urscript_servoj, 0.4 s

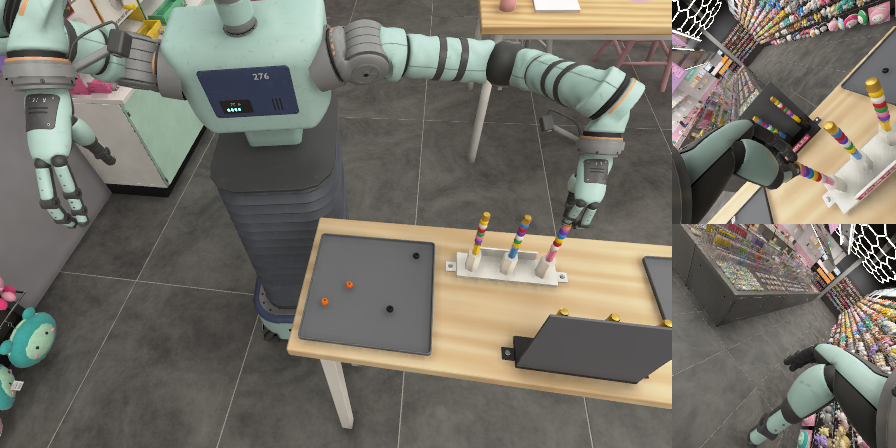R joints 138 56 -89 88 -112 99 -149, 527 -84 1251, 0 0 -100, 100 0 0, 81, tips 13 -10 103, 18 89 104, 3 90 105. L joints -11 76 41 92 116 -90 8, 394 590 991, 0 0 -100, -99 15 0, 2, tips 15 -32 104, 20 -46 105, 4 -48 105. Torso joints 216. Base. Camera 866 249 1592, -62 -9 -78, -3 100 -9
servoj([2.4091, 0.9803, -1.5582, 1.5384, -1.9520, 1.7196, -2.5964]) # right
rq_move(0) # right
set_thumb([0.013, -0.010, 0.103]) # right
set_index([0.018, 0.089, 0.104]) # right
set_middle([0.003, 0.090, 0.105]) # right
servoj([-0.2000, 1.3277, 0.7139, 1.5995, 2.0253, -1.5657, 0.1311]) # left
rq_move(247) # left
set_thumb([0.015, -0.032, 0.104]) # left
set_index([0.020, -0.046, 0.105]) # left
set_middle([0.004, -0.048, 0.105]) # left
set_torso([0.216])
set_base([0.000, 0.000, 0.0000])

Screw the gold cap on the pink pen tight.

servoj([2.4095, 0.9795, -1.5585, 1.5368, -1.9517, 1.7201, -2.5976]) # right
servoj([0.0334, 1.3939, 0.5145, 1.2998, 2.4366, -1.8699, -0.3916]) # left
rq_move(255) # left
set_thumb([0.011, -0.038, 0.102]) # left
set_index([0.019, -0.041, 0.104]) # left
set_middle([0.005, -0.041, 0.103]) # left
set_base([0.000, 0.000, 0.0001])
